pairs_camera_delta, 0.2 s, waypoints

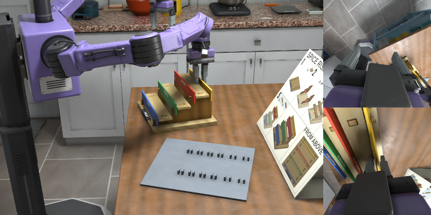R 145 -104 1562, 2 91 42, 97 -13 22, 21. L 5 -365 1880, 3 91 42, 78 24 -58, 94. Base. Camera 689, -2 -91 -41

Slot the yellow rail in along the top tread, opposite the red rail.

R: position x=+0 y=-2 z=-1 rotation rx=-0.1 ry=-0.1 rz=-0.1 | L: position x=+0 y=+0 z=+0 | base forward=+0 left=+0 turn_left=+0.0
